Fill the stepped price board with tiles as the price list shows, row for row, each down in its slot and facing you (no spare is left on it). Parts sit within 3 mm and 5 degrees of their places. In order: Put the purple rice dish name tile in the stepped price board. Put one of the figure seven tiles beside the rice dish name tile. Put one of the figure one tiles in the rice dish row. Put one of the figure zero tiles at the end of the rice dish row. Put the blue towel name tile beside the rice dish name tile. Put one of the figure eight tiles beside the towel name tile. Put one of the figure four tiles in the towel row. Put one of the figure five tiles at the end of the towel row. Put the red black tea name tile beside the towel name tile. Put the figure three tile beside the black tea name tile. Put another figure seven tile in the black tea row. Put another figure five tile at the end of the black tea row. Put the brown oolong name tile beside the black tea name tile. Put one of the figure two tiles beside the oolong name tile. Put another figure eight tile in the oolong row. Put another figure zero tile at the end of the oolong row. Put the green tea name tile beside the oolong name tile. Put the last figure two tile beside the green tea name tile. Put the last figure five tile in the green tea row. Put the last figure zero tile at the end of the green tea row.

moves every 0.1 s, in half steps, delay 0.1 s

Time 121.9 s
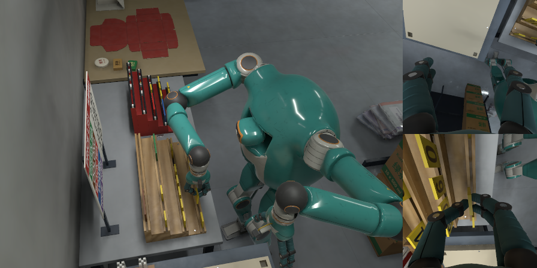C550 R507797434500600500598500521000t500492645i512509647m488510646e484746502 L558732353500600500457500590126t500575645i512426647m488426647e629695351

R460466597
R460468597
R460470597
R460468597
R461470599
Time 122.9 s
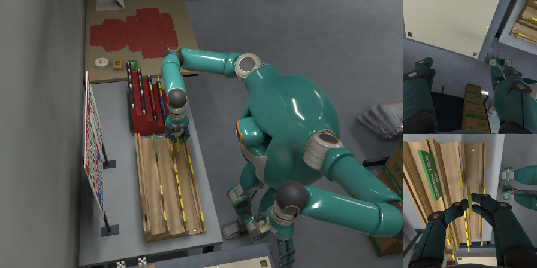C550 R485780489500600500598500520000t500492645i512509647m488510646e482731563 L558732353500600500457500590126t500575645i512426647m488426647e629695351

R461474599
R461476599
R461478599
R462478598
R462478598
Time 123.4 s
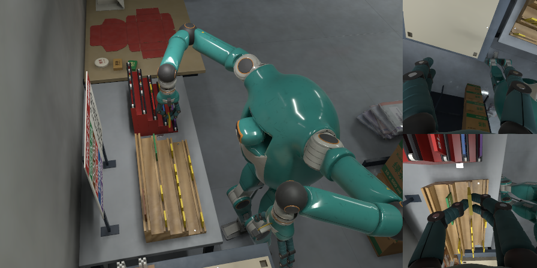C550 R475774513500600500598500520000t500492645i512509647m488510646e494721583 L558732353500600500457500590126t500575645i512426647m488426647e629695351

R461480599
R461480599
R461482599
R461482599
R461484599
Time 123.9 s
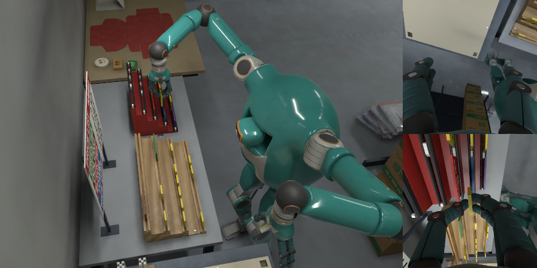C550 R463769543500600500598500520000t500492645i512509647m488510646e515702597 L558732353500600500457500590126t500575645i512426647m488426647e629695351

R461486599
R461486599499500498500
R461490599
R462498596
R463508589
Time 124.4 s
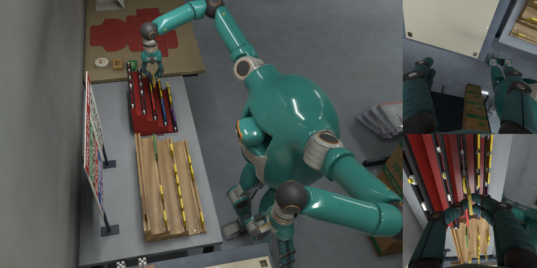C550 R454766567500600500598500519000t500492645i512509647m488510646e521696598 L558732353500600500457500590126t500575645i512426647m488426647e629695351

R471524571
R481542550
R489554528
R495558510
R497542503
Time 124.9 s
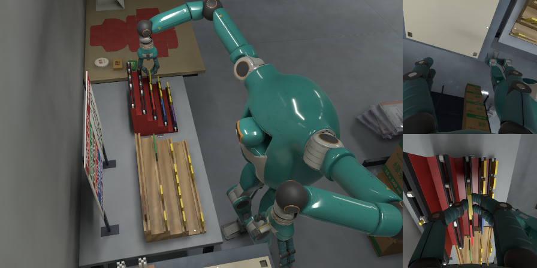C550 R448777582500600500598500520000t500492645i512509647m488510646e518700598 L558732353501600500457500590126t500575645i512426647m488426647e629695351

R500524500
R499512498
hold
R500502500
hold
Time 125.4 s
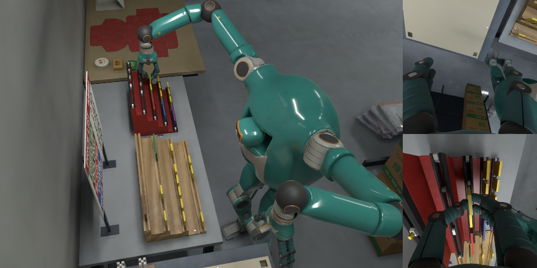C550 R448781582500600500598500520000t500492645i512509647m488510646e518701598 L558732353501600500457500590126t500575645i512426647m488426647e629695351

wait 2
R500502500500502500500
R500506500500506500500
R501510502500506500500
R501512502
R500512500
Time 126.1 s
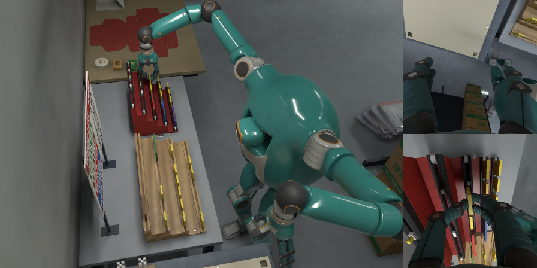C550 R448782582500600500599500517000t500492645i512509647m488510646e517701598 L558732353501600500457500590126t500575645i512426647m488426647e629695351

R500512500
R498510501t500515493i500484493
R497512499
R499512498
R499512498
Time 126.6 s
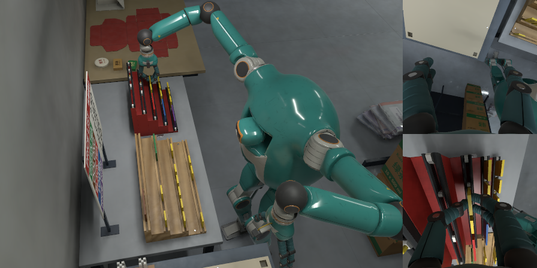C550 R448786582500600500599500517000t500491645i512508647m488509646e517703598 L558732353501600500457500590126t500575645i512426647m488426647e629695351

R499508498
hold
hold
R498500501
hold
R500502500
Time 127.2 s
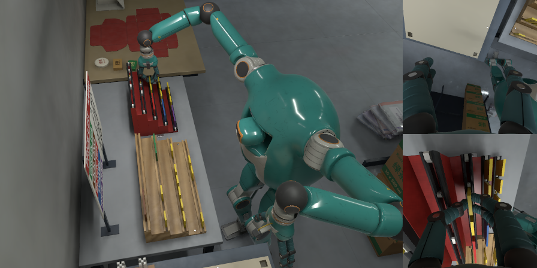C550 R448786581500600500599500517000t500491645i512508647m488509646e516704598 L558732353501600500457500590126t500575645i512426647m488426647e629695351

hold
R500500500
hold
hold
hold
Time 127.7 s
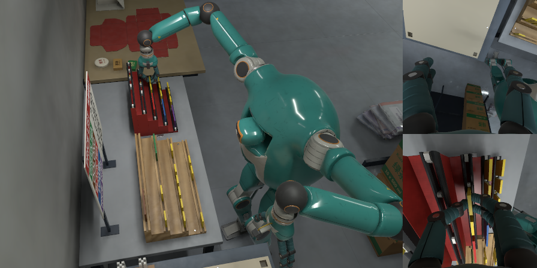C550 R448786581500600500599500517000t500491645i512508647m488509646e516703598 L558732353501600500457500590126t500575645i512426647m488426647e629695351

Rt500515493i500486494
Rt500507497i500493497m500494498
Rt500499500i500500501m500501500
Rt500498500i500502500m500502500
Rt500498500i500503500m500503500
Rt500497500i500504500m500504500
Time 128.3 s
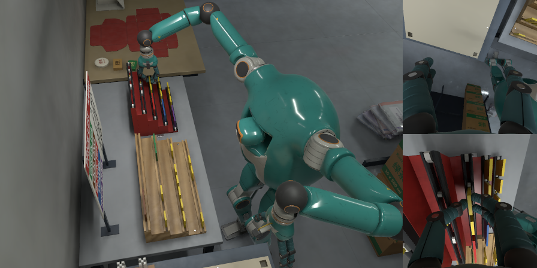C550 R447786581500600500599500517005t500489646i512510647m488512646e516703598 L558732353501600500457500590126t500575645i512426647m488426647e629695351

Rt500492500i500508500m500507500
Rt500493500m500504500
Ri500504499m500503500
hold
hold
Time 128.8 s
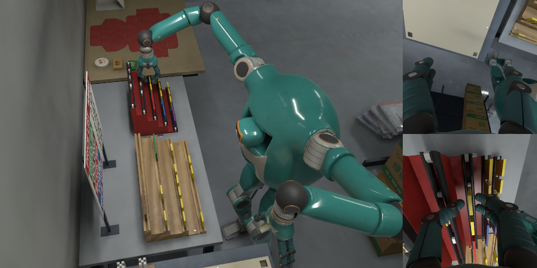C550 R447786581500600500599500517019t500481646i512517647m488517646e516703598 L558732353500600500457500590126t500575645i512426647m488426647e629695351

hold
hold
R500486500
R501470497
R505450490
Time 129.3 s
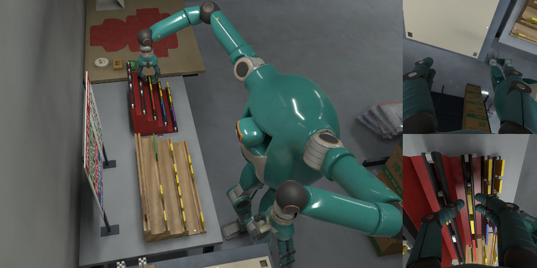C550 R448783581500600500599500517019t500481646i512517646m488517646e517702598 L558732353501600500457500590126t500575645i512426647m488426647e629695351

R509440477
R513448456
R520468435
R527490415
R531504401500498500500
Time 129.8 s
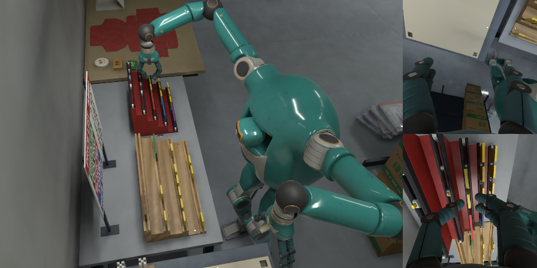C550 R452773567500600500599500517019t500481646i512517646m488518646e519699598 L558732353501600500457500590126t500575645i512426647m488426647e629695351

R534514393
R532518394
R532518394
R532518394
R533518395
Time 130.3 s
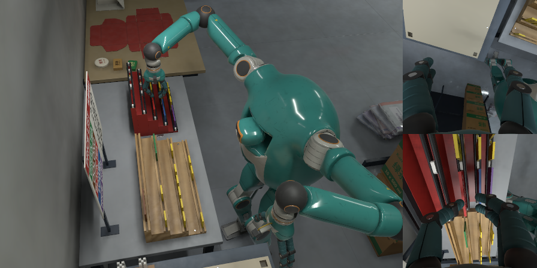C550 R460776541500600500598500518019t500481646i512517646m488518646e512707596 L558732353501600500457500590126t500575645i512426647m488426647e628695351

R533518395500500500500
R533518395e438556451
R534518393500498500500
R532518394
R533518395
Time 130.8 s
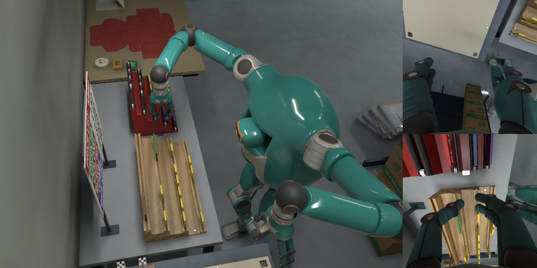C550 R470781509500600500598500519019t500481646i512517646m488518646e492726581 L558732353501600500457500590126t500575645i512426647m488426647e628695351

R534518393
R534518393
R533518395
R535518395
R535520395498498501500
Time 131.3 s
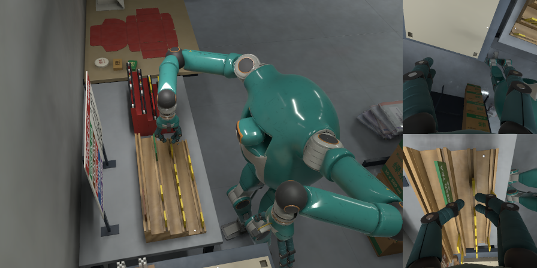C550 R478786483500600501598500519019t500481646i512517646m488518646e481736560 L558732353501600500457500590126t500575645i512426647m488426647e628695351

R531524402
R524536422
R517542449
R510536475
R503522490
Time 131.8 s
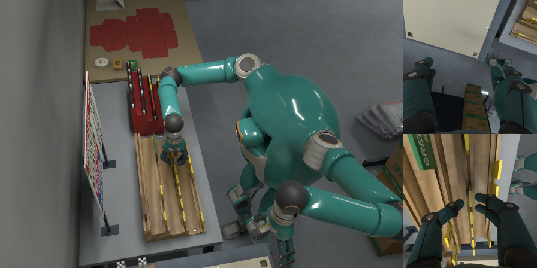C550 R485795463500600500598500520019t500481646i512517646m488518646e478745537 L558732353501600500457500590126t500575645i512426647m488426647e628695351

R499512498500498500500
hold
hold
hold
R500516500
R500532500t500505500i500496500m500496500
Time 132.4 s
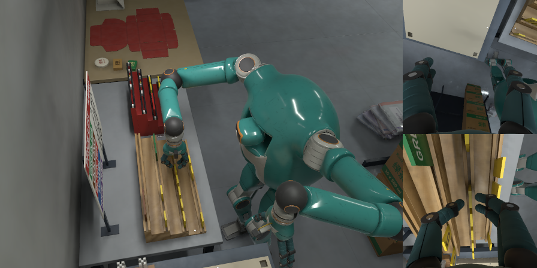C550 R485797462500600500598500521019t500481646i512517646m488518646e478747536 L558732353500600500457500590126t500575645i512426647m488426647e628695351

R502534499t500506500
R502526499t500506500i500496500m500495500
R500514500t500506500i500496500m500495500
Rt500506500i500496500m500495500
Rt500506500i500496500m500495500
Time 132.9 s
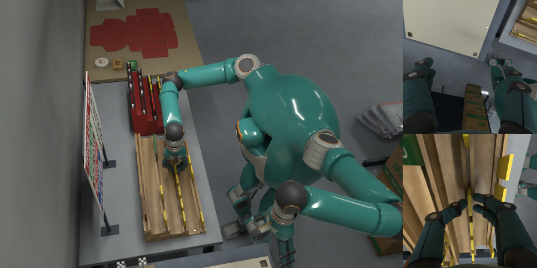C550 R485803462500600500598500521008t500488646i512513646m488513646e479749537 L558732353501600500457500590126t500575645i512426647m488426647e628695351

Rt500501500i500495500m500495500
Rt500504498i500497499m500497499
R500502500t500511494i500493496m500493496
Rt500518491i500490495m500489495
Rt500518491i500489495m500488494
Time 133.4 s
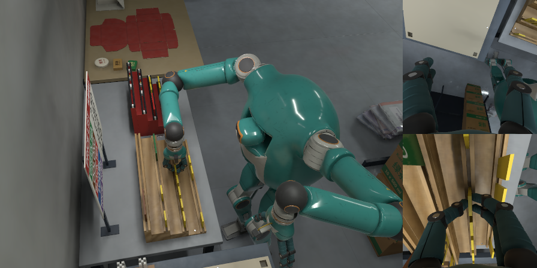C550 R485803462500600500598500521002t500491646i512510646m488510647e479749537 L558732353501600500457500590126t500575645i512426647m488426647e628695351

R500490500i500488495
R500474500m500487494
R498456507
R495440519
R486438542
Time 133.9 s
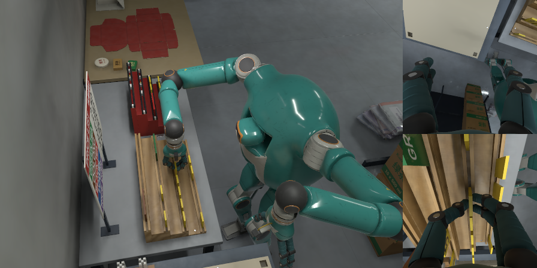C550 R485798463500600500598500521001t500492645i512510646m488510646e478747537 L558732353501600500457500590126t500575645i512426647m488426647e628695351

R479444568
R474454589
R471462599
R470466601
R469466599
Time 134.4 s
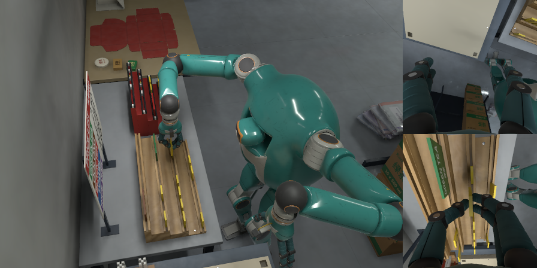C550 R479784482500600500598500521001t500492645i512510646m488510646e480737556 L558732353500600500457500590126t500575645i512426647m488426647e628695351

R468466602
R470468601
R470466601
R470466601
R470466601
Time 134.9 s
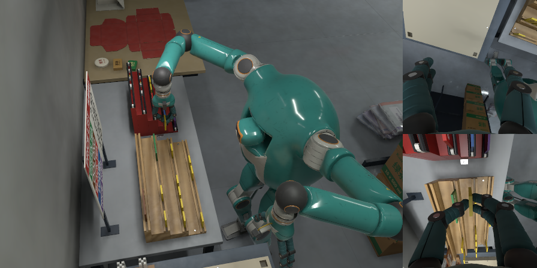C550 R471775509500600500598500521000t500492645i512510646m488510646e492724581 L558732353500600500457500590126t500575645i512426647m488426647e628695351

R469466599
R469466599
R470466601
R471466599
R471468599
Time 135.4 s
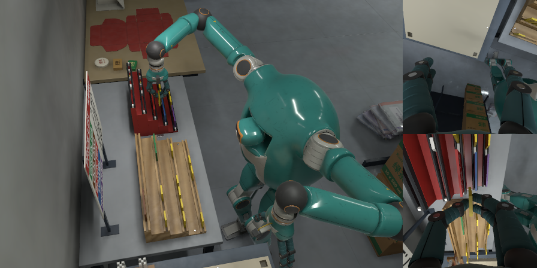C550 R463766537500600500598500520000t500492645i512510646m488510646e510707595 L558732353500600500457500590126t500575645i512426647m488426647e628695351

R469468599499500498500
R470466601
R470468601
R470470601
R469480599
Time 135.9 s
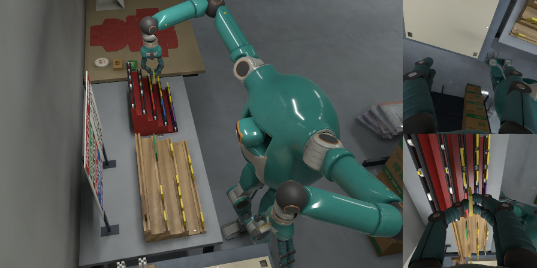C550 R454756567500600499598500520000t500492645i512510646m488510646e522693597 L558732353500600500457500590126t500575645i512426647m488426647e628695351

R469492599
R472512590
R477534575
R483558556
R489578534
